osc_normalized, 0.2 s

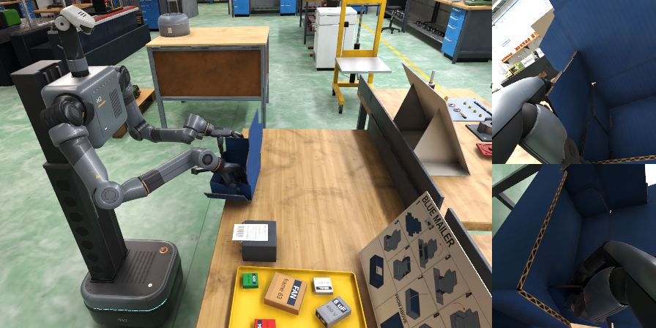R 624 -73 43, 46 -23 -85, 44 90 -1, 0, tips 16 40 123, 24 54 124, 6 52 124, -13 51 120. L 574 169 86, 38 -2 -93, -89 -27 -36, 95, tips 16 10 123, 29 -101 124, 6 -102 124, -18 -102 121. Base. Camera 764 -1158 843, -8 84 -53, 100 8 -4

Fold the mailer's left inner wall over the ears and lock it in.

[0.000, 0.000, 0.000, 0.000, 0.000, 0.000, 1.00, 0.000, 0.000, 0.000, 0.000, 0.000, 0.000, 0.000, 0.000, 0.000, 0.000, 0.000, 0.000, 0.000, 0.000, 0.000, 0.000, 0.000, 0.000, -0.91, 0.001, -0.006, 0.001, 0.000, 0.000, 0.000, 0.000, 0.000, 0.000, 0.000, 0.000, 0.000, 0.000, 0.000, 0.000]
